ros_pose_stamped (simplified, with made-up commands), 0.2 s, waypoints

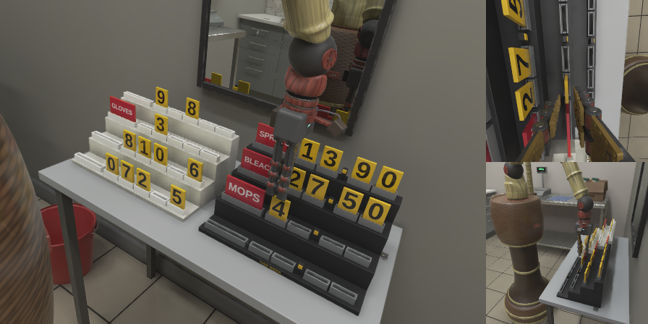R 638 -66 895, 0 1 -100, -96 -26 0, 22. Base. Camera 131 -399 1272, 65 58 -49, 71 -69 13
pose: {position: {x: 0.6375, y: -0.0658, z: 0.8950}, orientation: {x: -0.795, y: 0.606, z: 0.004, w: 0.002}}
gripper: {position: 0.0219}
base: {forward: 0.0000, left: 0.0000, turn_left: 0.000}

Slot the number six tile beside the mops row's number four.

pose: {position: {x: 0.6270, y: -0.0297, z: 0.9195}, orientation: {x: -0.795, y: 0.607, z: 0.005, w: 0.001}}
gripper: {position: 0.0298}
